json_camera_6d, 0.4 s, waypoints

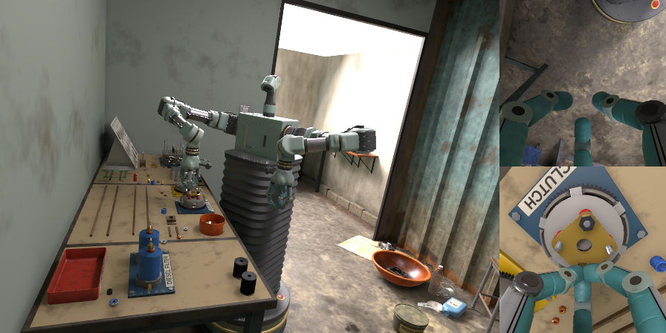R -276 90 1378, -13 96 24, -77 5 -63, 0, tips 0 -6 145, 8 4 145, -7 4 145. L 115 151 1220, -13 96 24, 29 -19 94, 24, tips 0 20 147, 17 -10 147, -17 -10 147. Base. Camera 550, 13 -96 -24
{"right": {"position": [-0.276, 0.090, 1.378], "rotation": [0.618, 0.273, -0.737, -0.775, 0.054, -0.630], "gripper": 0.000, "thumb": [0.000, -0.006, 0.145], "index": [0.008, 0.004, 0.145], "middle": [-0.007, 0.004, 0.145]}, "left": {"position": [0.115, 0.151, 1.220], "rotation": [-0.947, -0.194, 0.254, 0.291, -0.191, 0.938], "gripper": 0.024, "thumb": [0.000, 0.020, 0.147], "index": [0.017, -0.010, 0.147], "middle": [-0.017, -0.010, 0.147]}, "base": [0.000, 0.000, 0.000]}

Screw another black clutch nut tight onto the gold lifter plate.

{"right": {"position": [-0.276, 0.092, 1.379], "rotation": [-0.318, 0.186, -0.930, -0.939, -0.199, 0.281], "gripper": 0.015, "thumb": [0.000, 0.011, 0.134], "index": [-0.015, -0.009, 0.127], "middle": [0.016, -0.009, 0.126]}, "left": {"position": [0.115, 0.151, 1.219], "rotation": [-0.947, -0.194, 0.254, 0.291, -0.191, 0.938], "gripper": 0.024, "thumb": [0.000, 0.020, 0.147], "index": [0.017, -0.011, 0.147], "middle": [-0.017, -0.010, 0.147]}, "base": [0.000, 0.000, 0.000]}
